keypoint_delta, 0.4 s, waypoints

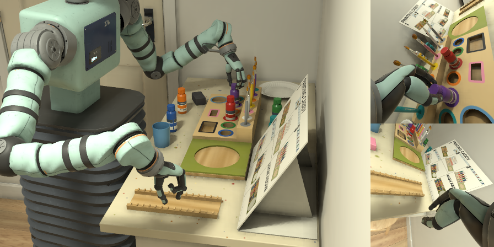R -55 659 961, 0 100 0, 87 0 50, 12, tips 13 22 104, 13 57 106, 5 36 62. L 156 671 1683, -2 100 0, -61 -1 80, 24, tips 12 -21 105, 18 -57 105, 3 -57 105. Base. Camera 780, -2 44 90, 100 3 0

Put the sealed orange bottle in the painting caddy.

R500500500496499498504499503t500500500i500500500m500500500 L475478501494501508505501494t500504500i500495500m500494500 B500500500
